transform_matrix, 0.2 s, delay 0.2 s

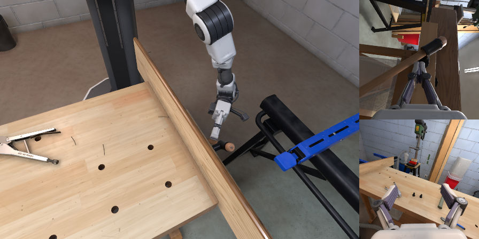R 603 -351 1150, 60 79 -7, 78 -57 25, 96. L 479 571 747, 99 -15 -7, 8 6 100, 0. Camera 905 484 1388, -59 -6 -80, -16 99 5
right matrix: -0.161 0.781 0.604 0.603 0.208 -0.571 0.794 -0.351 0.965 0.253 -0.071 1.150; gripper: 0.096
left matrix: 0.149 0.080 0.986 0.479 0.986 0.057 -0.154 0.571 -0.068 0.995 -0.071 0.747; gripper: 0.000

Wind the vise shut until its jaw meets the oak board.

right matrix: -0.162 0.781 0.604 0.603 0.209 -0.571 0.794 -0.350 0.964 0.254 -0.071 1.150
left matrix: 0.032 0.311 0.950 0.555 0.968 0.229 -0.108 0.624 -0.251 0.922 -0.294 0.730; gripper: 0.001
